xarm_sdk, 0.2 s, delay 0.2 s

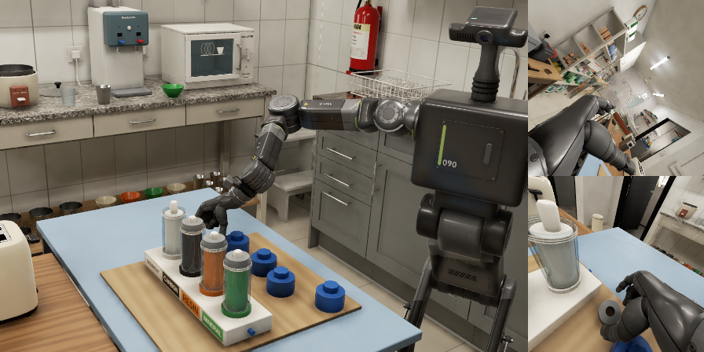R 405 -578 878, 36 -1 -93, -4 -100 0, 46, tips 15 5 124, 15 88 125, 7 44 74, -10 40 66, -22 39 60. L 517 218 1237, 31 -94 16, -94 -33 -5, 96, tips 15 12 123, 21 -106 124, 4 -106 125, -13 -107 122, -28 -104 102. Base. Camera 1593 293 1610, -81 -47 -35, -52 85 4
right.set_servo_cartesian([405.1, -578.0, 878.2, -179.7, -21.1, -2.4])
right.set_gripper_position(407)
right.move_thumb(15.1, 5.2, 124.1)
right.move_index(14.8, 88.4, 125.5)
right.move_middle(6.6, 43.9, 74.1)
right.move_ring(-9.7, 40.3, 66.1)
right.move_little(-21.7, 38.8, 59.5)
left.set_servo_cartesian([516.5, 217.7, 1236.9, -18.3, -80.3, 127.1])
left.set_gripper_position(850)
left.move_thumb(15.0, 12.0, 123.1)
left.move_index(21.1, -105.6, 124.2)
left.move_middle(4.0, -106.2, 125.3)
left.move_ring(-12.6, -106.9, 121.5)
left.move_little(-28.1, -104.4, 102.2)
base.move(0.0, 0.0, 0.0)

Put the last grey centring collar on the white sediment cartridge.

right.set_servo_cartesian([405.2, -577.1, 869.3, -179.8, -21.2, -2.4])
right.set_gripper_position(397)
right.move_thumb(15.2, 8.2, 124.1)
right.move_index(14.8, 86.5, 125.5)
right.move_middle(6.6, 43.2, 73.5)
right.move_ring(-9.7, 40.4, 66.3)
right.move_little(-21.5, 38.8, 59.5)
left.set_servo_cartesian([516.4, 217.9, 1237.0, -18.2, -80.2, 126.9])
